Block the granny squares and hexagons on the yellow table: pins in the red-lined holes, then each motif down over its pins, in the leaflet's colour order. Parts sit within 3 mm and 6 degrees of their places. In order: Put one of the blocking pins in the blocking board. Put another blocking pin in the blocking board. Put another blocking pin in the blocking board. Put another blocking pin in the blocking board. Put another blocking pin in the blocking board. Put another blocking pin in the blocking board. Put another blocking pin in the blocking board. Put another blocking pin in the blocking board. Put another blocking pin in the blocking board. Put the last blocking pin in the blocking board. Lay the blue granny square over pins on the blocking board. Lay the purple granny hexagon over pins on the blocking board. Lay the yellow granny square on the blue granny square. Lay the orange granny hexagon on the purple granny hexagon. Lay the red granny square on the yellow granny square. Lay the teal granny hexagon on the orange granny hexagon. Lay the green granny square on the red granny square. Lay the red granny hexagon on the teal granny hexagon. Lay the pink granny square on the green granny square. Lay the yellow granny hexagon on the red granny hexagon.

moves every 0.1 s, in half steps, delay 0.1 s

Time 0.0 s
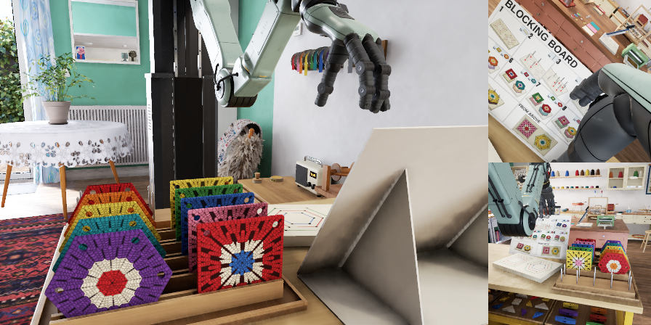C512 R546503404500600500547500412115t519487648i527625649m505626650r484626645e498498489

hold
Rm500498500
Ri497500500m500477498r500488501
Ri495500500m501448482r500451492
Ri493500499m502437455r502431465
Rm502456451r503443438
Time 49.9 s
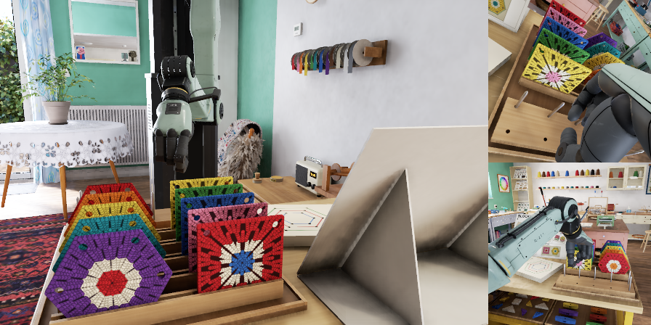C512 R463546445501600500499500400004t522540629i524573631m508552589r487548579e473518555

R378494458499530503500
R382494456499530503500
R387496454501530504500
R400502458501526504500
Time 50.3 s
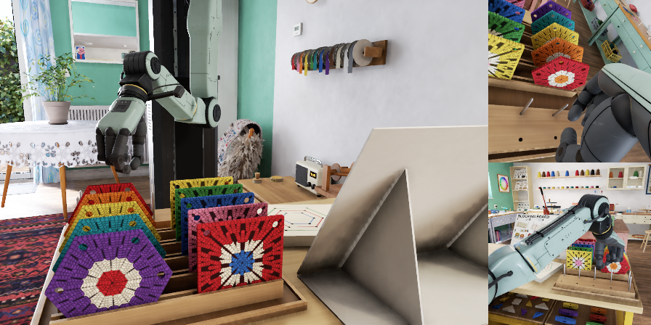C512 R437544436502600500476500403004t522540629i524573631m508552589r487548579e469518540

R420510465499520503500
R443514475499516503500
R466512483499510503500
R484506491
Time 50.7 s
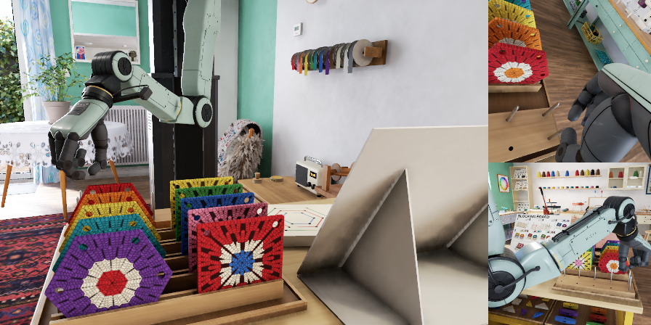C512 R420546429501600500462501408004t522540629i524573631m508552589r487548579e463517530

R495502498499502503500
hold
R500500500
hold
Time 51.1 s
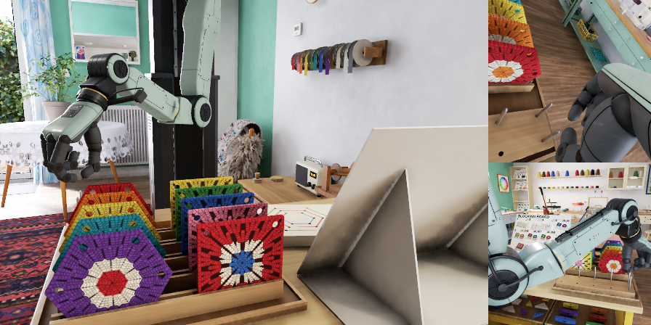C512 R416547427500600500458500409004t522540629i524573631m508552589r487548579e463517529

R500504500
R500508500
R500516500
R500530500
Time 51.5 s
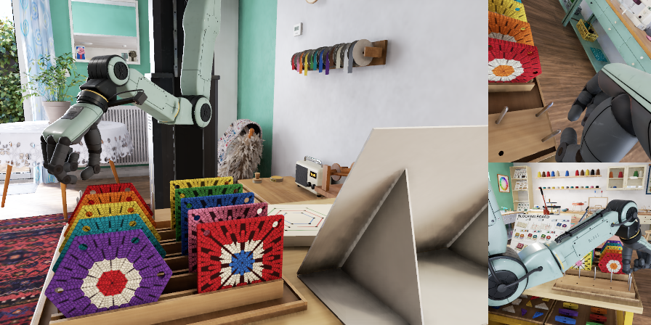C512 R416548427500600500458500409004t522540629i524573631m508552589r487548579e463517529

R500538500
R500536500
R500528500
R500516500
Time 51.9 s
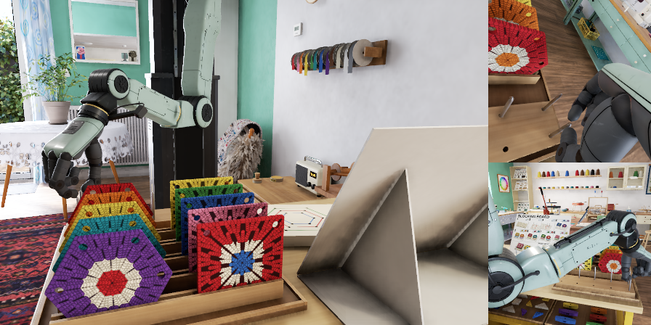C512 R416556427500600500458500409004t522540629i524573631m508552589r487548579e464517531

R500506500
hold
hold
Rt500502500i500498499
Rt500505500i501494500
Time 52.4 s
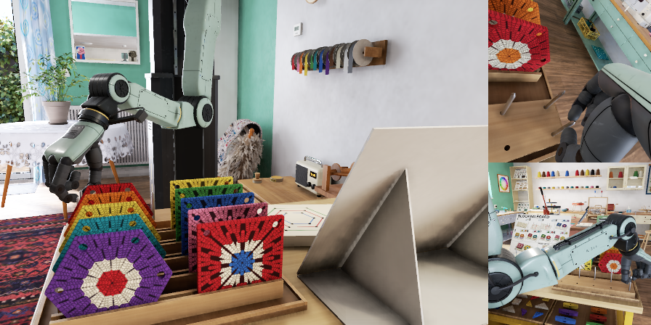C512 R416558427500600500458500409004t522540629i524573631m508552589r487548579e464518531

hold
Rt500504500i500495500
Rt500503500i500494499
Rt500498500i500499499
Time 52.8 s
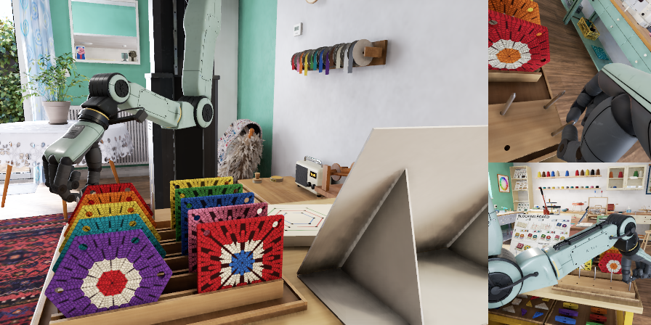C512 R416558427500600500458500409000t522545629i524567631m508552589r487548579e464518531

Rt500499499i500499499m500500498r500500499
Rm500500497r500500498
Rt500503499i500498500m500500497r500500497
Rm500500498
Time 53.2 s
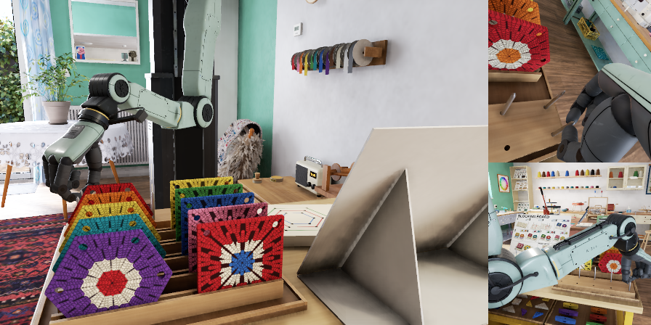C512 R416558427500600500458500409000t522543628i525566631m508552587r487548578e464518531

Rm500500498
R500498500r500501499
R500488500
R500474500
R500442500
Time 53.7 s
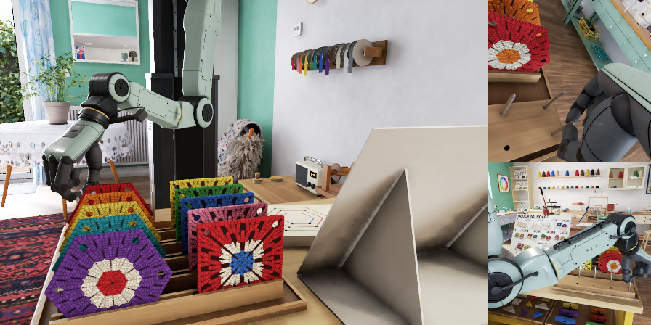C512 R416557427500600500458500409000t522544629i525566631m508552585r487549576e464518531

R503412501
R512404502502496499500
R524414506502494499500
R545440510502488499500
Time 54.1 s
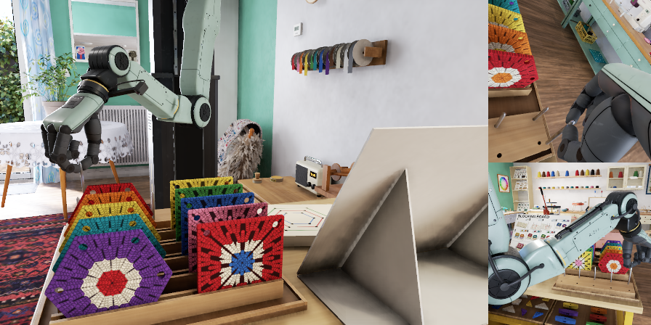C512 R417542427500600499459499409000t522544629i525566631m508552585r487549576e462517527

R567468519502482499500
R589488523502478499500
R602498524500476500500
R610500523500474500500
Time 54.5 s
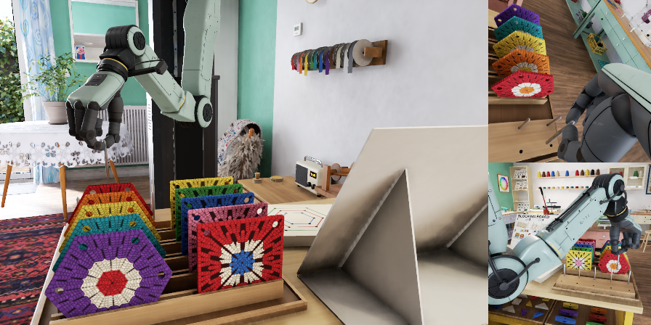C512 R432531431499600500471500404000t522544629i525566631m508552585r487549576e465517530

R615500519501472497500
R619500513501472497500
R621502506501472497500
R621502502501472497500
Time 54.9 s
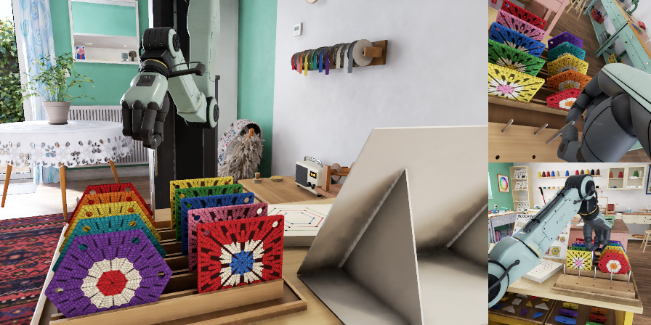C512 R453531435499600500488500401000t522544629i525566631m508552585r487549576e470518538

R623500497501472497500
R627500489501472497500
R628500482501470497500
R631500477500470496500
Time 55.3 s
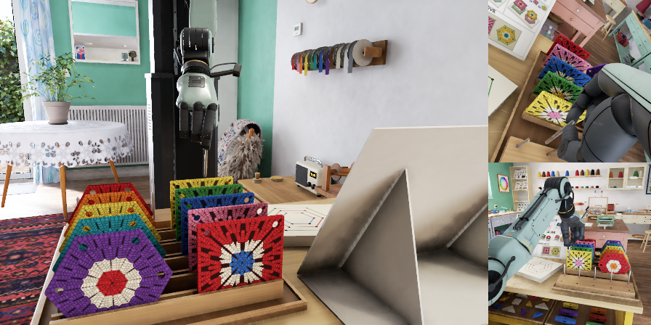C512 R484531435498600500512500401000t522544628i525566631m508552585r487549576e471518537

R633500472499472496500
R635500466499472498500
R634500463501472497500
R623504463500476496500
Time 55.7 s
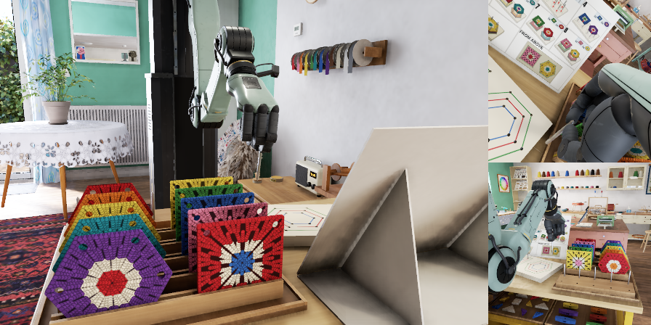C512 R514531429498600500534501406000t522544628i525566631m508552585r487549576e476517526

R607514467499480496500
R579536476499484496500t501501500i500498499
R550556485499488496500
R525564492
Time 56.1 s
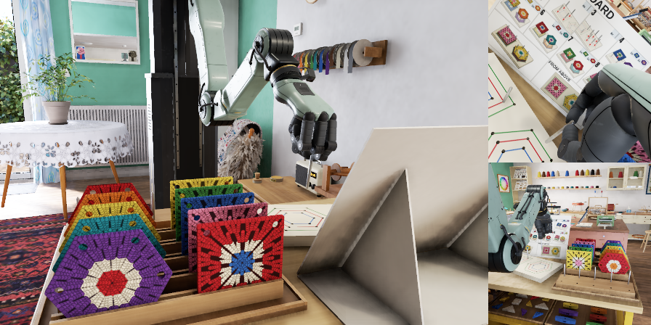C512 R537535422499600501548501412000t522544629i525566631m508552585r487549576e484514516

R509560496
R502542499
R500522500
hold
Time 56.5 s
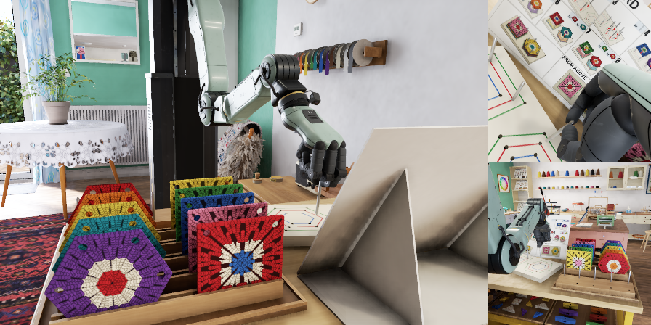C512 R540547421500600501550501414000t522544629i525566631m508552585r487549576e484514518

hold
hold
R500506500
R501512502
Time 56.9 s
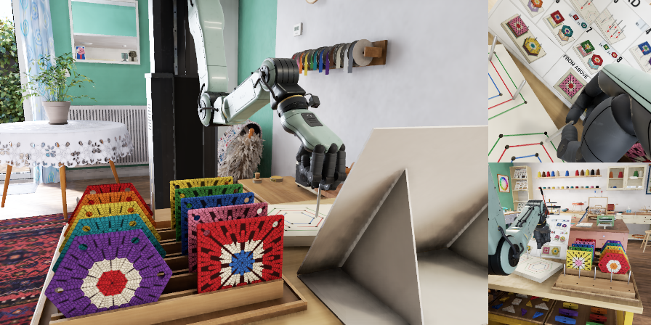C512 R540548421500600500550500413000t522544629i525566631m508552585r487549576e483515518

R501516504
R501516502
R501514497
R500510496
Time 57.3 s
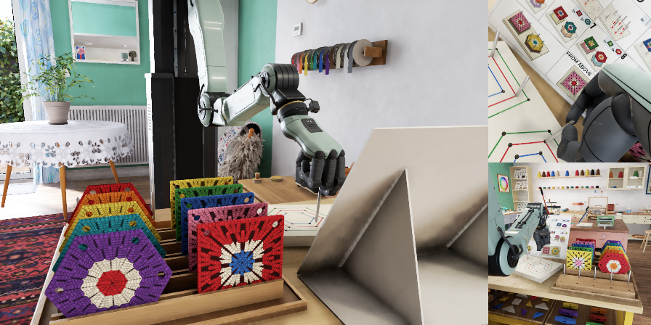C512 R540552421500600500550500413000t522544629i525566631m508552585r487549576e483515519

R500508496
R500508496
R499508496
R497508499
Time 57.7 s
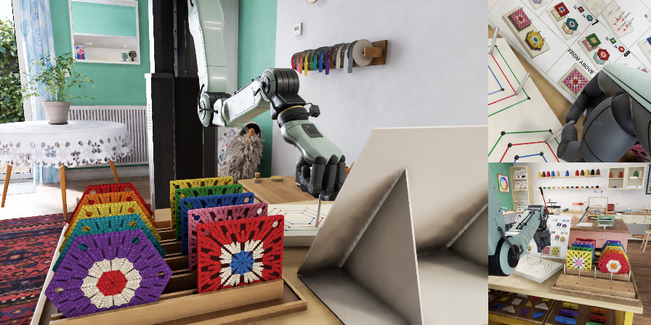C512 R541554420500600500550500413000t522544629i525566631m508552585r487549576e483515519

R497512503
R498512507
R497510508
R497510508
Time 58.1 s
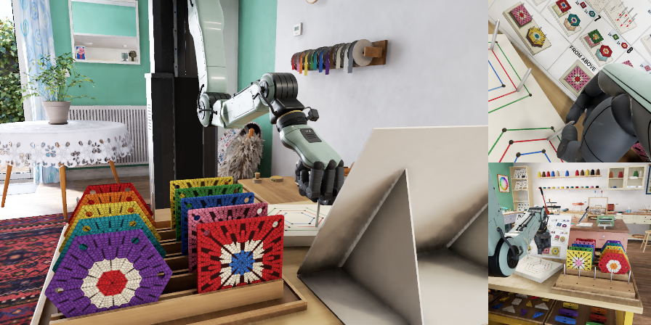C512 R540556421500600500550500413000t522544629i525566631m508552585r487549576e482515520

R498506505
R499502503
hold
hold
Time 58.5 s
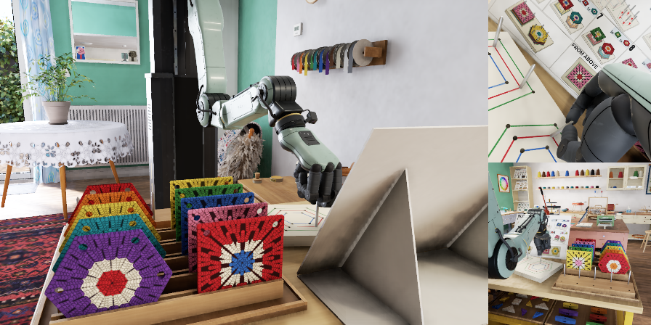C512 R540558422500600500550500413000t522544629i525566631m508552585r487549576e482515521

R500500500i500499499
R500502500t500501500
Rt500499500i500501500
hold
Rt500499500i500501500
Rt500498500i500502500
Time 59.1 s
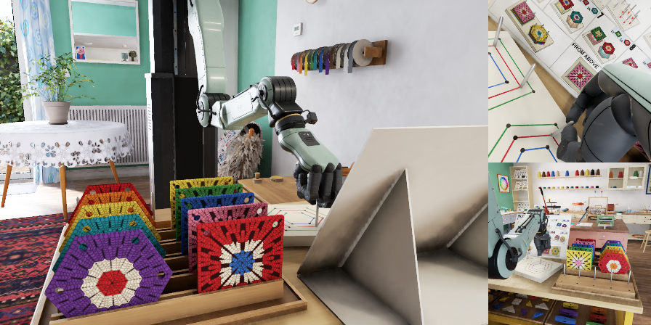C512 R540558422500600500550500413000t522543629i525567631m508552585r487549576e482515521

Rt500497500i499503500
Rt500495500i499507500m500500501r500500501
Rt500497500i499505500m500500503r500499503
R500496500t500499500r500499503
R500486500t500501500m500500503
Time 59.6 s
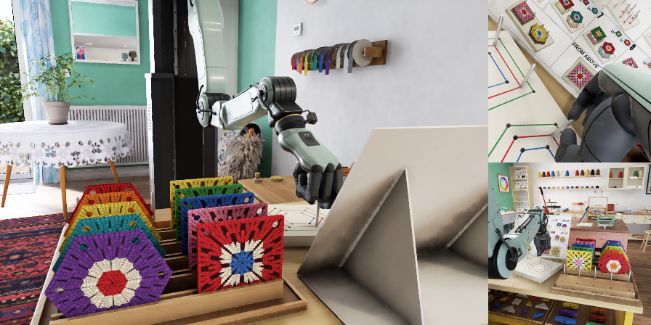C512 R540558422500600500550500413005t522539629i524573631m508552586r487549577e482515521

R497474503r500500501
R488464509500502500500r500500501
R470462522501504502500
R448470542501508502500
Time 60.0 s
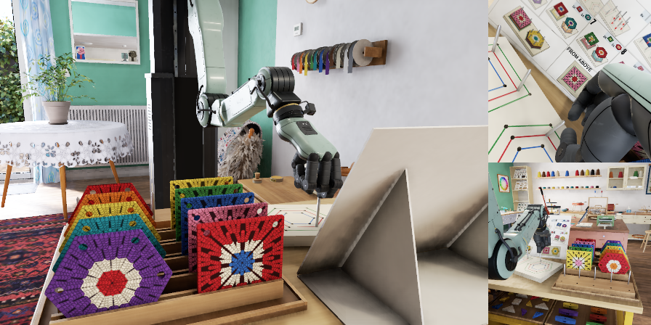C512 R538552423500600500549500413004t522540629i524573631m508552589r487548579e481516521

R422478559500512500500
R400478569500516500500
R387476568502520499500
R386476553503522501500
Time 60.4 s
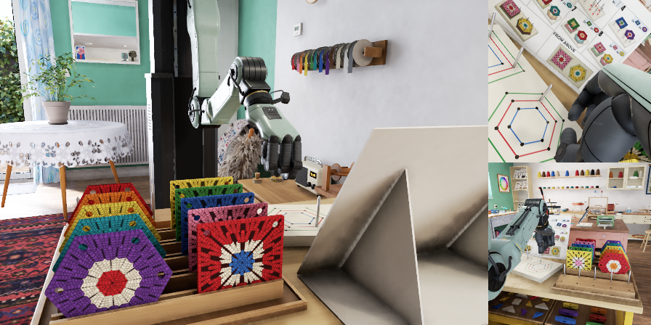C512 R519546437501600499540499408004t522540629i524573631m508552589r487548579e474518535

R394478531501522502500
R403488506501520502500
R416502488503520503500
R434520481503516503500
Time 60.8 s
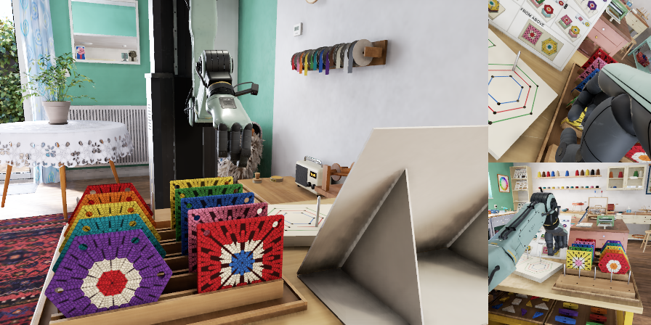C512 R496542442501600499525499403004t522540629i524573631m508552589r487548579e470518548

R453528480501512502500
R473524485499508503500
R486514492499504503500
hold
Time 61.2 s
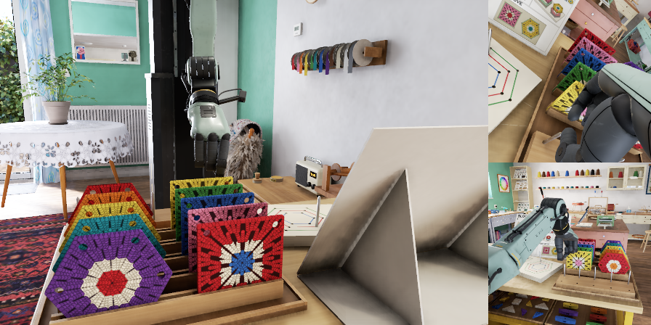C512 R487547438500600500517500401004t522540629i524573631m508552589r487548579e470518548

hold
hold
R499504498
R500510500
R498524501
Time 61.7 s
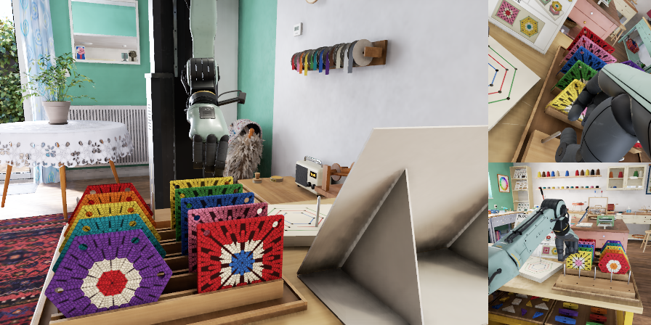C512 R487548438500600500516500401004t522540629i524573631m508552589r487548579e470518548

R498536501
R498538501
R499532503
R499520503
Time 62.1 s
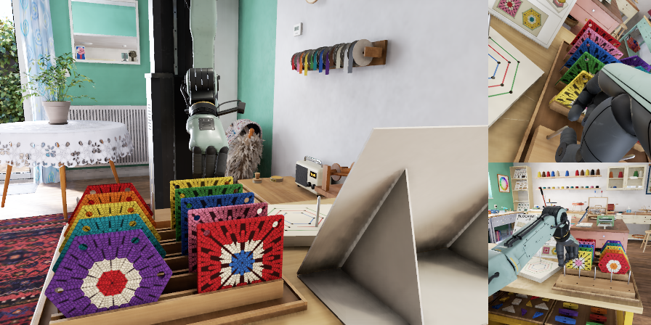C512 R486554438500600500516500401004t522540629i524573631m508552589r487548579e470518550

R501512502
R500504500
hold
Rt500502500i500497500
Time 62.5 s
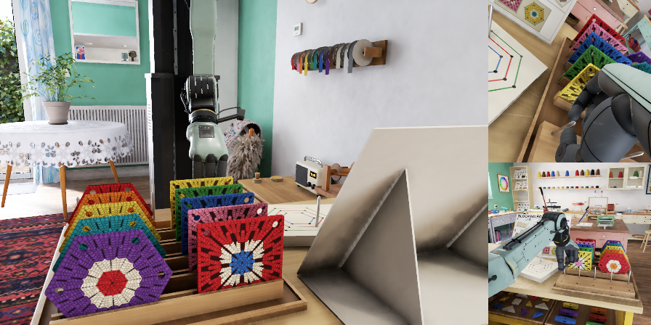C512 R486557438500600500516500401004t522540629i524573631m508552589r487548579e470518551

Rt500505500i501494500
hold
Rt500504499i501494499
Rt500503499i500494499
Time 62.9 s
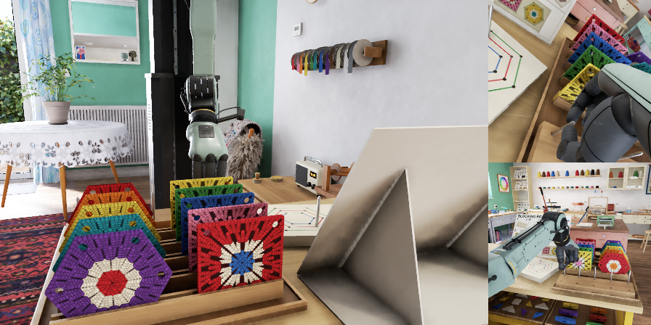C512 R486557438500600500516500401000t522544629i525568631m508552589r487548579e470518551

Rt500499499i500499499
Rt500500499i500499499m500500499r500500499
Rm500500498r500500498
Rt501502499m500500497r500500497
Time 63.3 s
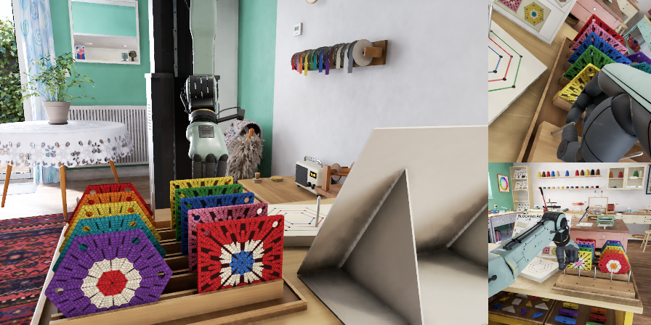C512 R486557438500600500516500401000t522544628i525566631m508552588r487548579e470518551

Ri500498500
Rm500500498
R500498500r500501499
R500488500i500499499
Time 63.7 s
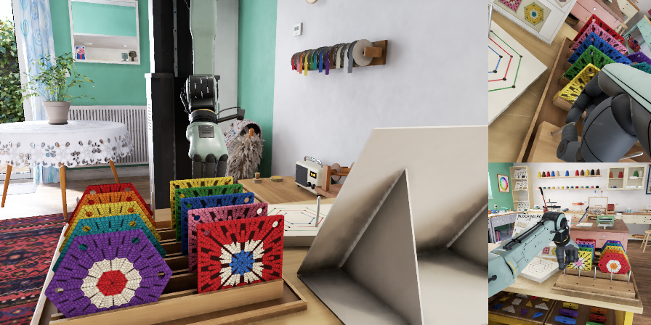C512 R486557438500600500516500401000t522544628i525566631m508552585r487549576e470518551

R500472500
R500438500
R504410499
R512406493500498500500
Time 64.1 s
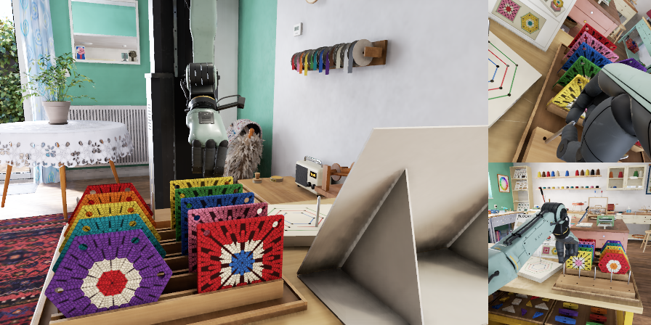C512 R486547438500600499516499401000t522544628i525566631m508552585r487549576e470518550

R525422488502496499500
R549462477503490501500
R574500464503486501500
R595524456502482499500
